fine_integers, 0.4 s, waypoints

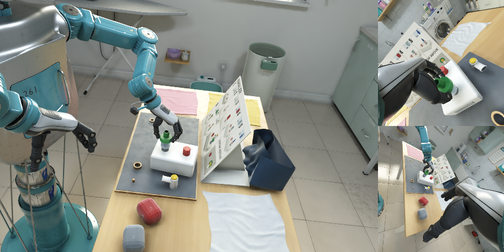R 427 -250 407, 0 0 -100, 44 90 1, 96, tips 15 -12 123, 21 106 124, 4 106 125. L 469 218 148, -1 0 -100, -97 -25 0, 43, tips 15 -18 124, 24 -75 125, 6 -75 125. Camera 818 -625 871, -24 77 -59, 92 37 10
42664,-25023,40716,7107,30573,73,9600,1503,-1203,12307,2118,10565,12424,407,10633,12533,46941,21808,14792,24863,-19166,-76,4270,1501,-1750,12422,2398,-7504,12535,625,-7537,12531

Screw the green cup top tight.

42645,-24989,40728,7108,30571,65,9600,1500,-1198,12309,2123,10560,12426,403,10630,12534,46823,21824,14688,16307,-26758,-141,2510,1665,-3724,12031,2268,-6571,12357,621,-6588,12240
